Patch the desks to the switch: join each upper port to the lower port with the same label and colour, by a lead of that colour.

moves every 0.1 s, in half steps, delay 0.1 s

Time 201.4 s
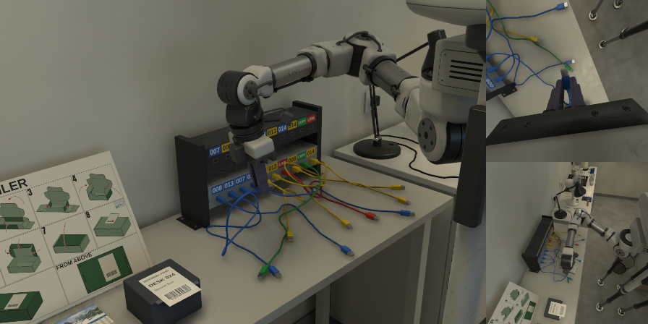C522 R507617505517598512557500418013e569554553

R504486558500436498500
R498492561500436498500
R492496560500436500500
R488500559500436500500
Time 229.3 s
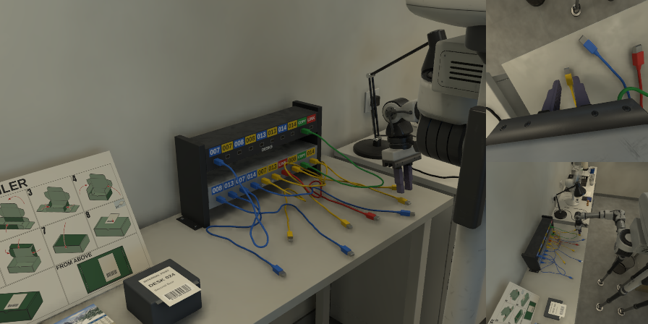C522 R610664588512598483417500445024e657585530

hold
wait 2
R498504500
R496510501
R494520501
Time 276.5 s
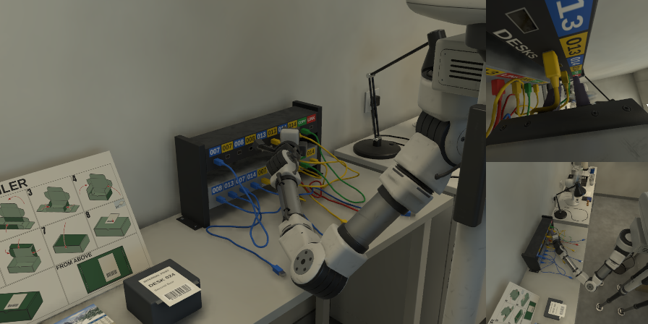C522 R535622606524500597501400499024e531644461

R525420423e500490439
R531410424
R531414434
R525424445
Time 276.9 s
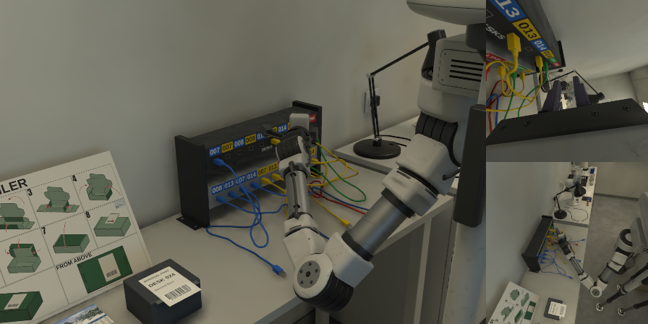C522 R541605590524500597501400500024e532642450

R517440460500500500500
R513456471
R509470480
R506478487
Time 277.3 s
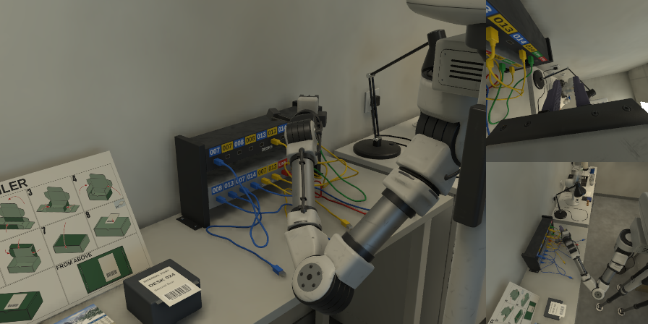C522 R544595583524500597502400500024e531641447

R505484491
R503490493
R501494496
hold
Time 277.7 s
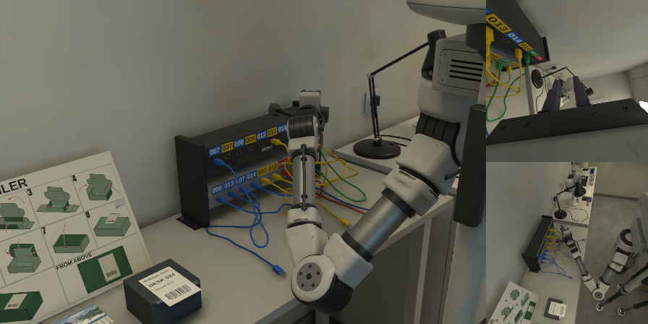C522 R544592581524500597502400500024e530640447

hold
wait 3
Re524528520
R502500502e550554540
Re559558549
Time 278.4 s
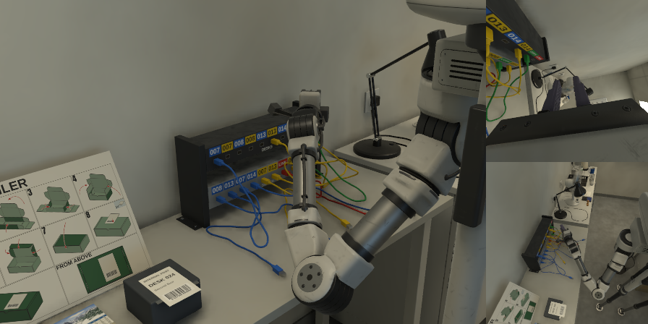C522 R544592581524500597501400500024e535646451

Re557552549
Re557546549
Re555538549
Re553532548
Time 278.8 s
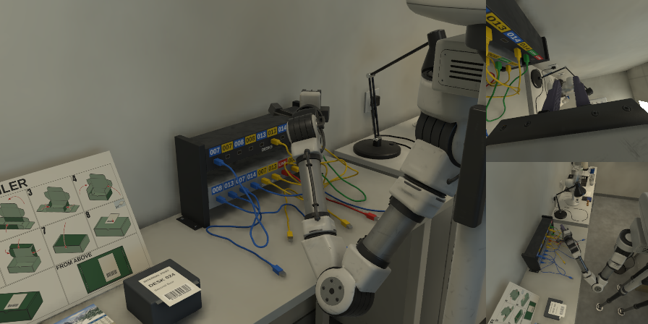C522 R544592581524500597502400500024e547656462

R500502500e546526545
Re542522541
Re537516536
hold
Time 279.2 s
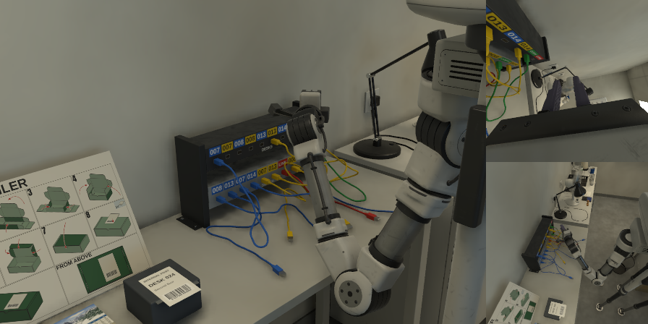C522 R544592581524500597502400500024e557660471

R500500500500500498500e512502510
hold
hold
hold
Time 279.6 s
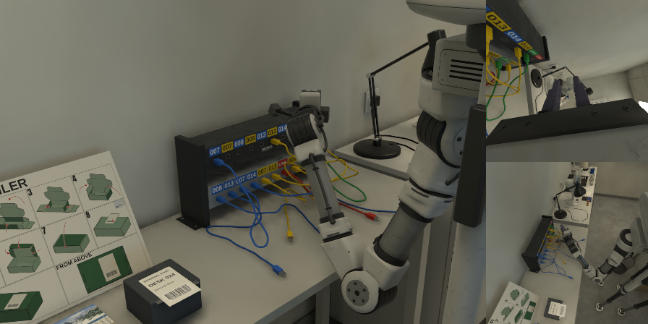C522 R544592581524500597501400500024e558661472

hold
Re508502509
Re513504514
Re515506516
R493506495503498504500
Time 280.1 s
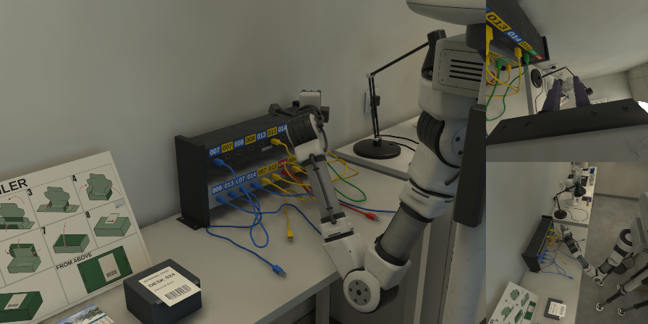C522 R544592581524500597501400500024e560662474

R483510487505492507500e529510491
R467516473512484512500e558516486
R453522462517476517500
R444524457521470517500
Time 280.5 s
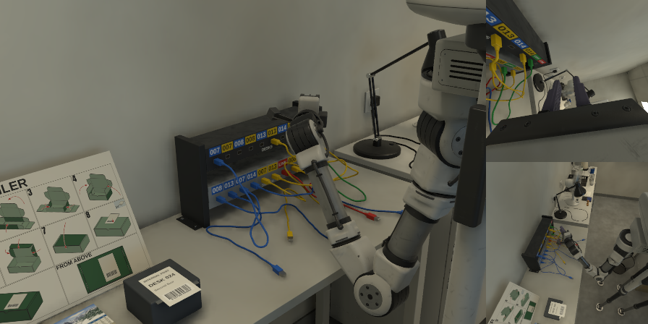C522 R539595577515495599508401494024e573665473

R440524458525466516500
R440522460527464514500
R441518462528462509500e603496523
R443514465528460507500e588492517
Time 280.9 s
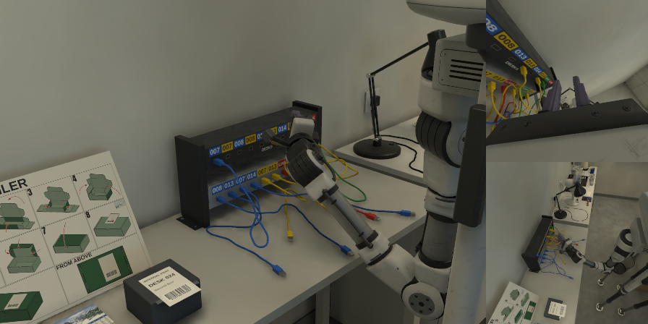C522 R526599568492476597522405479024e598666477

R444514469525458506500e576488517
R442510468521456504500e564486519
R444508467519454503500e552486517
R446508467516452501500e544488517
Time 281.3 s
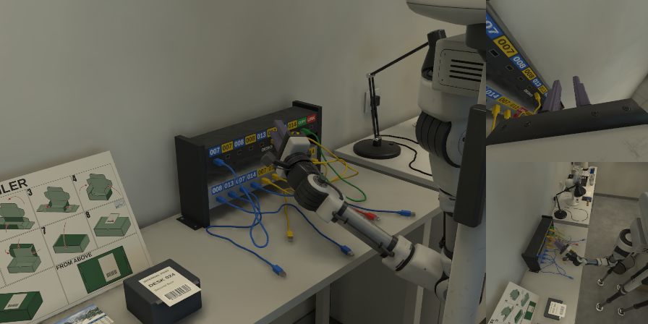C522 R513602561464459584534411471024e612663481

R447506465514452500500e536488518
R451506464511452496500e532488521
R457510463507450495500e532486523
R465512463503450491500e535484526
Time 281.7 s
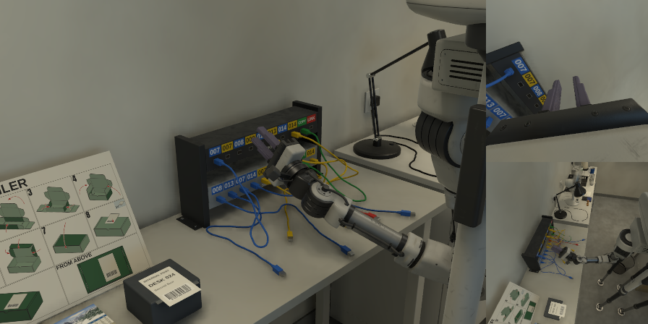C522 R502603553437452561543413476024e619661485

R471514464500452488500e535480528
R477512461497454484500e528482523
R483514462495454481500e529480529
R489512459495454481500e541466552
